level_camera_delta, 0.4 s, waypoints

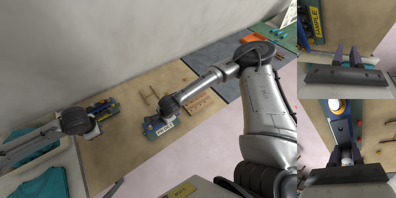R 86 555 166, 0 100 0, -51 0 86, 30. L -245 504 90, 0 100 0, 51 0 -86, 21. Base. Head -24 62. Camera 700, 0 89 46, 100 0 0

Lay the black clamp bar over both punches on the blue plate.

R500517500500500500470 L500500500 B500500500
